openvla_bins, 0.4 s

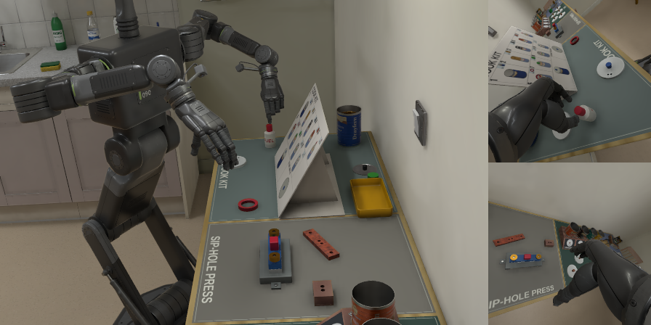R -71 -14 1402, 9 89 44, 79 20 -58, 96, tips 15 -12 123, 21 106 124, 4 106 125, -13 107 122, -28 104 102. L 89 -162 2186, 8 90 43, -7 -42 90, 20, tips 15 -22 124, 15 -71 126, 6 -44 75, -10 -40 66, -22 -39 60. Base. Camera 925, -8 -90 -43

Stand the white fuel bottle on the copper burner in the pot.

128 128 128 128 128 128 255 128 128 128 128 128 128 128 128 128 128 128 128 128 128 128 130 144 136 129 129 127 52 128 128 128 128 128 128 128 128 128 128 128 128 128 128 128 128 128 128
